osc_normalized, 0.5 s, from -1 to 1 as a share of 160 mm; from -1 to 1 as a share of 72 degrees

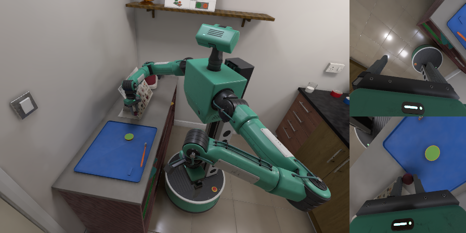R 472 -240 145, -8 14 -99, 88 48 0, 30. L 391 449 313, 0 0 -100, 0 -100 0, 110. Base. Camera 597 732 900, -32 -71 -63, -93 36 7

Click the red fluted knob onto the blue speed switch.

[-0.338, -0.710, 0.347, -0.032, -0.002, -0.231, 1.00, -0.002, -0.004, 0.002, 0.000, 0.000, 0.000, -1.00, 0.000, 0.000, 0.000]
